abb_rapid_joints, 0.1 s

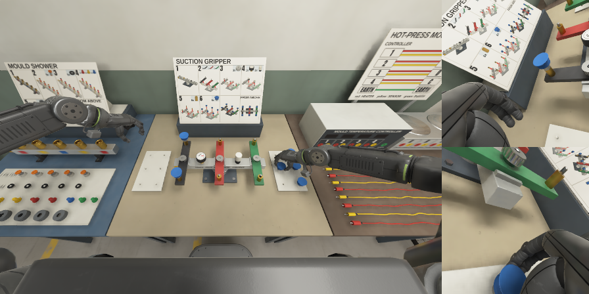R joints 79 64 -119 96 95 -17 -22, 482 -285 37, -1 0 -100, 71 70 -1, 28, tips 13 18 105, 20 58 106, 5 58 106, -9 34 55, -18 33 50. L joints 104 77 -113 104 102 -44 -20, 507 330 222, 0 0 -100, -77 64 0, 40, tips 13 -13 105, 20 -66 106, 5 -66 106, -8 -33 56, -18 -33 50. Torso joints 798. Base. Head 0 52. Camera 129 0 641, 61 0 -79, 0 -100 0
T_ROB_R: MoveAbsJ [79.4,64.4,-118.8,96.5,95.2,-16.9,-21.5], vmax, fine, tool0;
T_ROB_R: g_MoveTo 27.6;
T_ROB_R: Set_thumb [12.9,17.6,104.9];
T_ROB_R: Set_index [19.9,57.6,105.7];
T_ROB_R: Set_middle [5.4,58.0,105.9];
T_ROB_R: Set_ring [-8.6,34.2,55.2];
T_ROB_R: Set_little [-17.6,32.9,50.0];
T_ROB_L: MoveAbsJ [103.6,76.5,-112.9,103.5,102.4,-44.0,-19.6], vmax, fine, tool0;
T_ROB_L: g_MoveTo 40.4;
T_ROB_L: Set_thumb [12.8,-12.9,104.5];
T_ROB_L: Set_index [20.0,-65.8,105.7];
T_ROB_L: Set_middle [5.3,-65.9,105.6];
T_ROB_L: Set_ring [-8.3,-33.5,55.6];
T_ROB_L: Set_little [-18.1,-33.1,49.8];
Set_torso [798.0];
Set_base [0.0,0.0,0.0];
Set_head [-0.1,52.1];

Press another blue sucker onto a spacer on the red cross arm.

T_ROB_R: MoveAbsJ [79.5,64.4,-118.8,96.5,95.1,-16.9,-21.6], vmax, fine, tool0;
T_ROB_R: g_MoveTo 12.6;
T_ROB_R: Set_thumb [13.3,25.4,102.8];
T_ROB_R: Set_index [19.4,54.1,104.1];
T_ROB_R: Set_middle [5.4,54.5,104.0];
T_ROB_R: Set_ring [-8.7,34.3,54.9];
T_ROB_R: Set_little [-17.9,32.9,49.3];
T_ROB_L: MoveAbsJ [103.6,76.6,-112.9,103.6,102.4,-44.0,-19.6], vmax, fine, tool0;
T_ROB_L: Set_thumb [12.9,-12.2,104.5];
T_ROB_L: Set_index [20.0,-65.9,105.7];
T_ROB_L: Set_middle [5.2,-66.0,105.5];
T_ROB_L: Set_ring [-8.4,-33.5,55.0];
T_ROB_L: Set_little [-17.4,-33.2,49.1];
Set_base [-0.1,0.1,0.0];
Set_head [0.0,52.0];
